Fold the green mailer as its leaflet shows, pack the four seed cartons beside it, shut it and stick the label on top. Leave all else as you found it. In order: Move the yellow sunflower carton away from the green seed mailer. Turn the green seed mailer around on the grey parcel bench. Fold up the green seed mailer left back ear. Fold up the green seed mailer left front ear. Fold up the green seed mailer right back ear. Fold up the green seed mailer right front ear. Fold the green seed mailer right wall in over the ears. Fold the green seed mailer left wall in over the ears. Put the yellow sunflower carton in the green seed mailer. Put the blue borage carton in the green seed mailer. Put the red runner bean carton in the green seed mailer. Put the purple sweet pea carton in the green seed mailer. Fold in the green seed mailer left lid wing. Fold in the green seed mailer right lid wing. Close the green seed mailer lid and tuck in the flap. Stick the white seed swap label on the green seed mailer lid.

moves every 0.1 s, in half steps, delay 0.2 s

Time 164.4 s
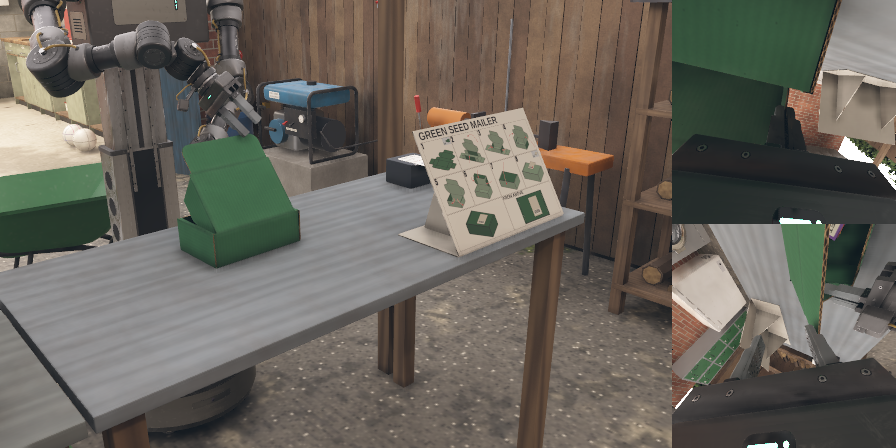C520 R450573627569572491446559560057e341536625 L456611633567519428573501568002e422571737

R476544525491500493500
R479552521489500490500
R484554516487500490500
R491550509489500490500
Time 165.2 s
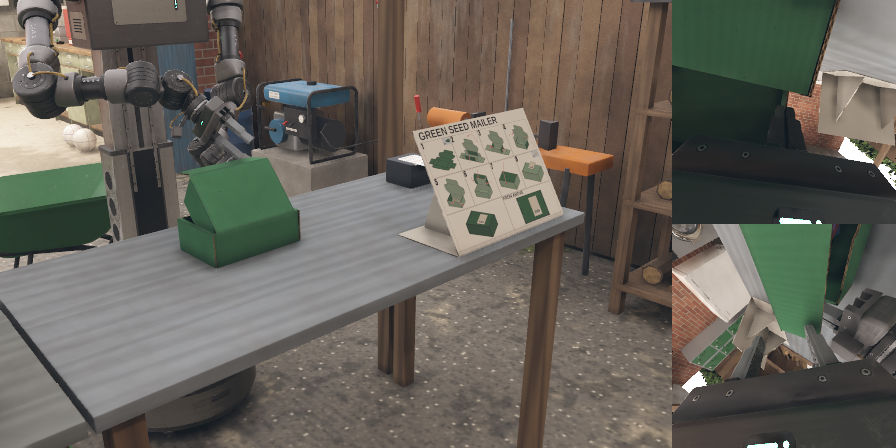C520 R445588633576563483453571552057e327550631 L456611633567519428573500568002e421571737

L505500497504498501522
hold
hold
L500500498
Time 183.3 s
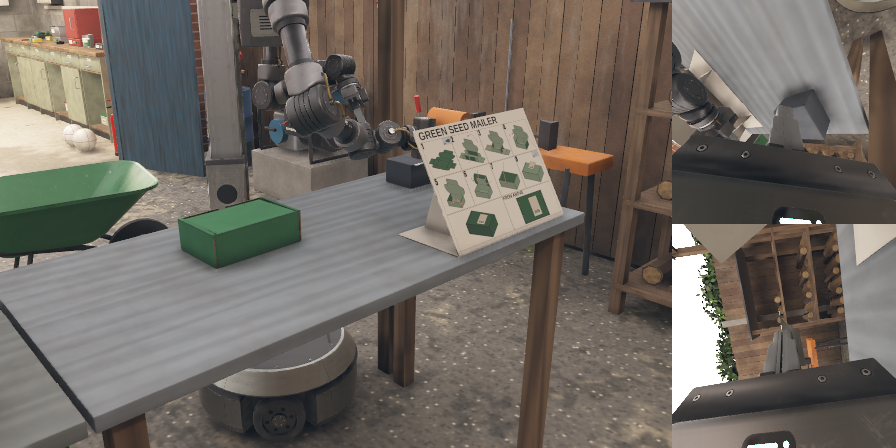C520 R584597697595510530493599488000e485563631 L521599737533584457517539590000e443581803

R500500498 B500500469
B500500462
R498500498 B500500456
B500500450
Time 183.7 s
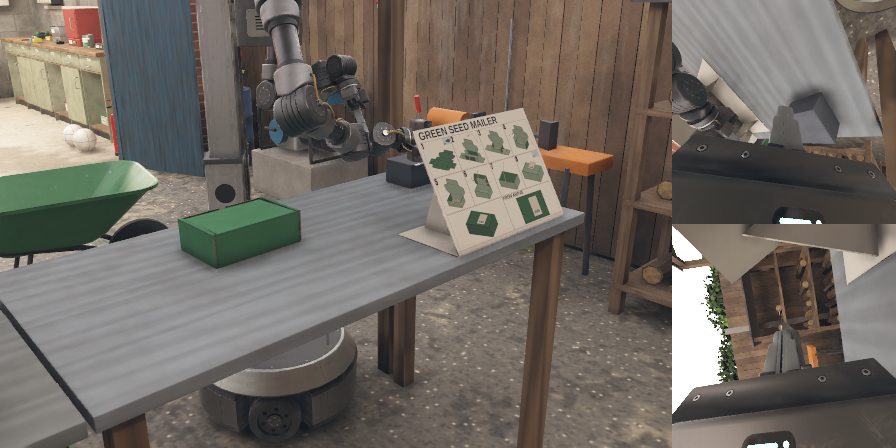C520 R580597688597510523493599488000e477563628 L520599732530584455523539589000e447581803

B500500445
L498500498 B500500439
B500500434
B500500431
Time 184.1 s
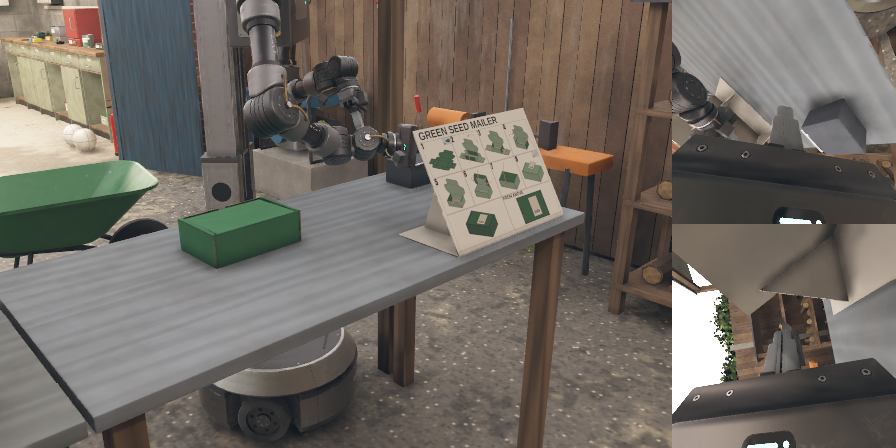C520 R570597667599510509491599489000e459563624 L517599720523584451536539585000e456581801

B500500428
B500500423
R498498500 B500500422
B500500419
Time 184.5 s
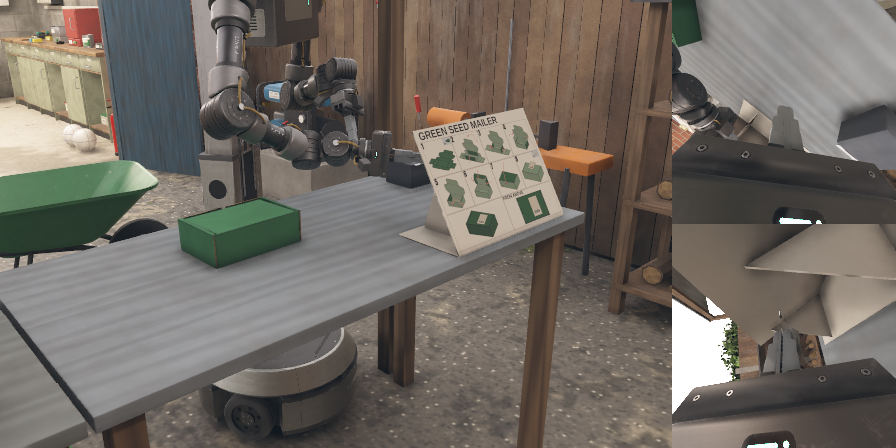C520 R550597642599510488489599491000e433563623 L510599705513584447553539575000e468581797

R498500500 B500500416
B500500415
R500500500 B500500415
B500500416
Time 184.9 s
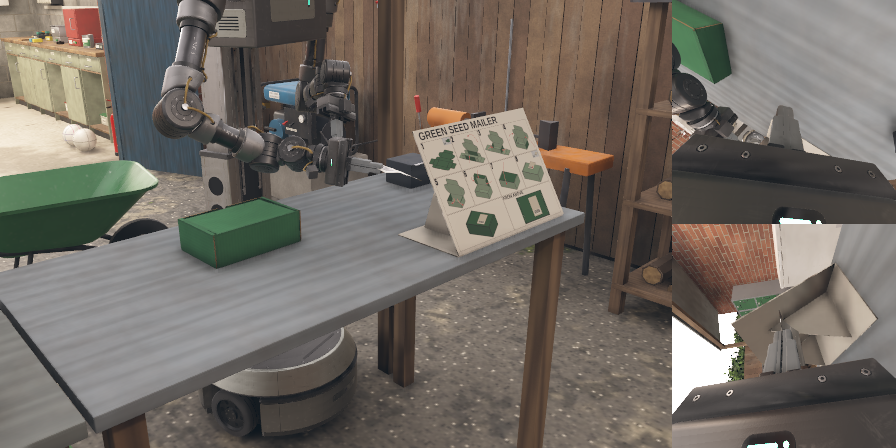C520 R522597619593510464487599494000e403563629 L497599689499584446570539560000e479581790

B500500417
B501500419
B501500421
B500500423
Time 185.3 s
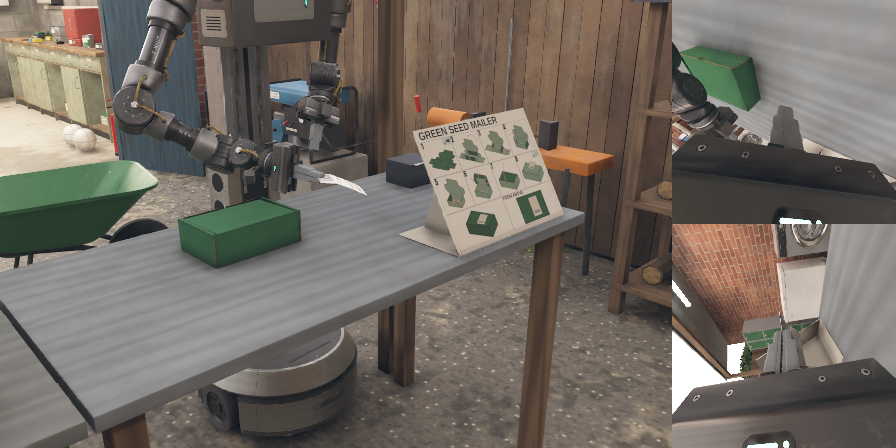C520 R482597601579510440486599498000e369563647 L479599676484584448584539538000e491581776

B499500427
B500500432
B500500436
B500500441
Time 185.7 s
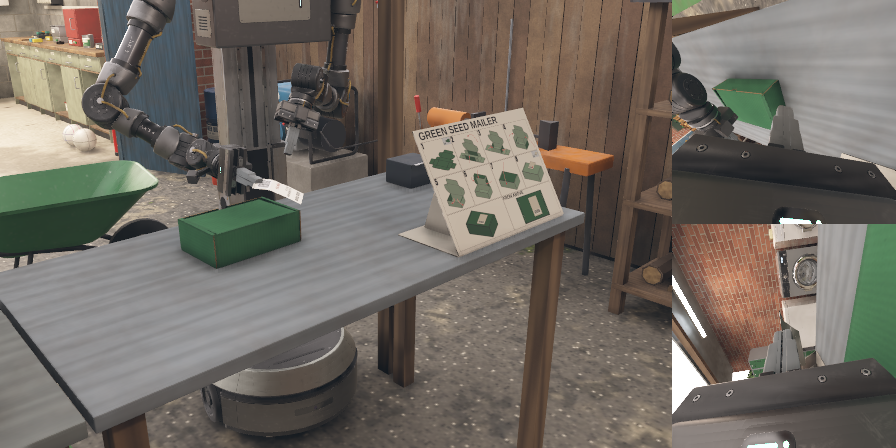C520 R452597596565510425486599501000e352563661 L464599670474584453590539520000e495581767

B500500445
R502500500 B500500451
B500500457
B500500463
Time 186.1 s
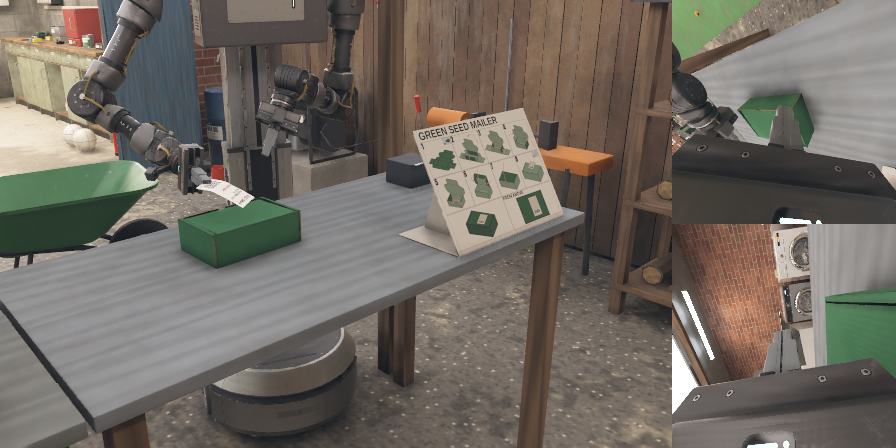C520 R421597597548510413487599504000e336563683 L448599667465584459592539501000e499581754

L502500500 B500500470
R502500498 B500500477
B500500483
R504500499 B500500490
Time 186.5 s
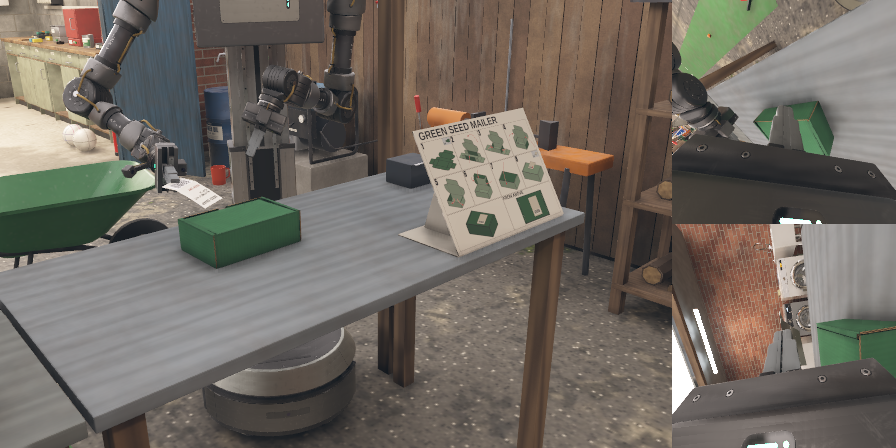C520 R406597600539510408487599505000e331563693 L440599667461584463592539491000e499581749

L502498500
hold
hold
L500500500
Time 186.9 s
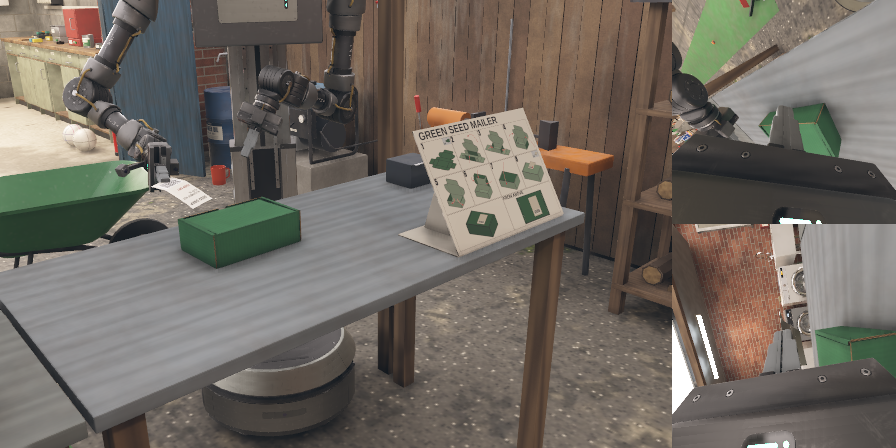C520 R403597601537510407487599506000e330564695 L438599667460584464591539489000e499581748

hold
hold
L509500477492502497500
L519500450485504494500
L534502420477508489500
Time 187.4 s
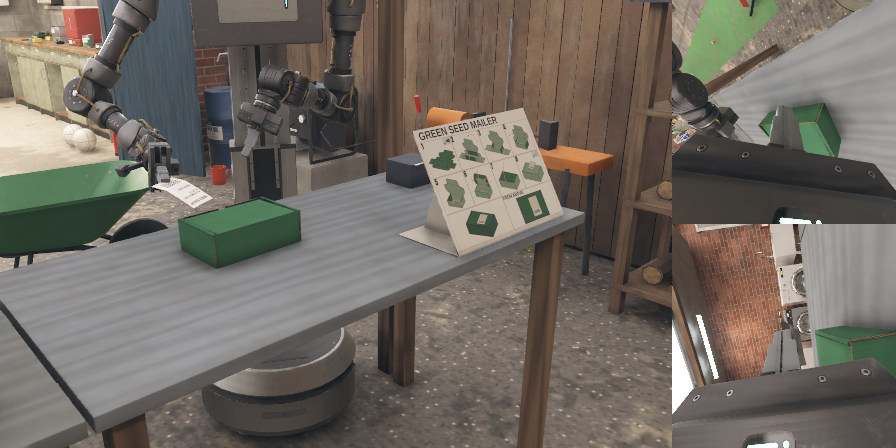C520 R403597601537510407487599506000e330564695 L438599666460584463592538488000e499581748

L541502401472510486500
L543502387468510485500
R504500503500502500500 L543502383466512485500
R517504509500508500500 L544504379468524483500
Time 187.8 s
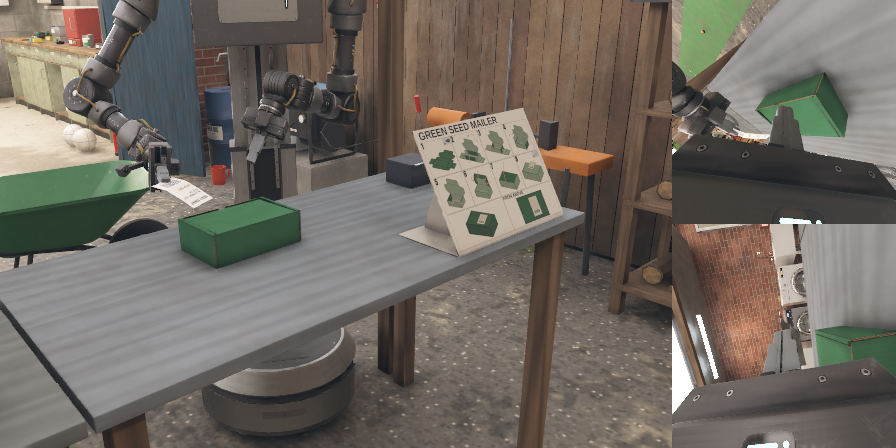C520 R403597601537510407487599506000e330564695 L445599647465579450593527477000e503581738

R536508519500518500500 L541508383474536484500
R560514531500530500500 L535512386478546485500e456484411
R579518540500540500500 L530514393482554485500e493476380
R589520543500544500500 L525512411486548488500e519472382
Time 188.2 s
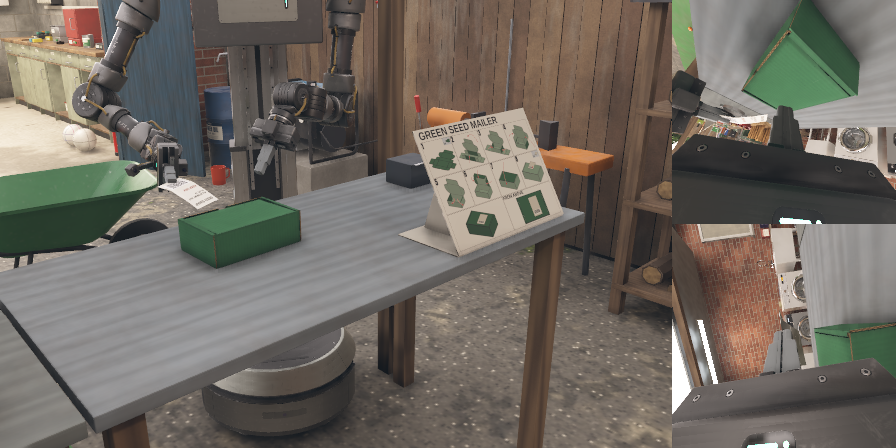C520 R409599604526510404488599507000e340571699 L453601624461573444587510453000e497580724

R589520543500546500500 L520508432491538491500e526472407
R575516539498540500500 L512506461495522493500
R556510530498530500500
R530506518500518500500e582504522
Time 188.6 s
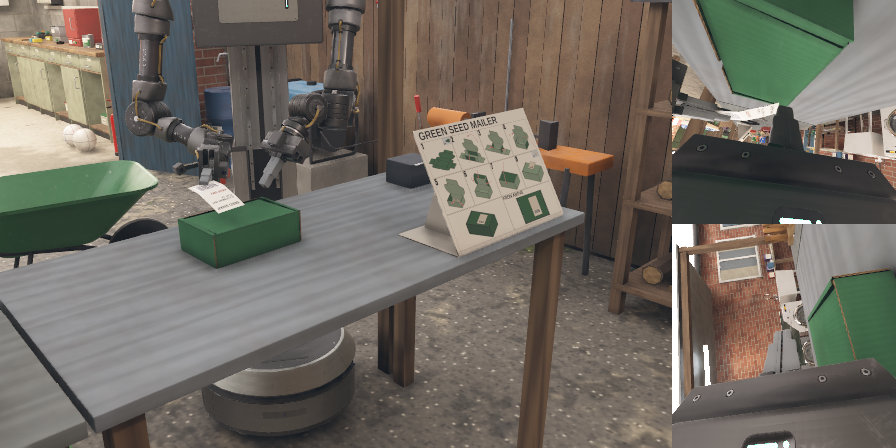C520 R424602611501510401490599510000e366580706 L457603610452572450573501432000e500576708

Re536502513
hold
hold
hold
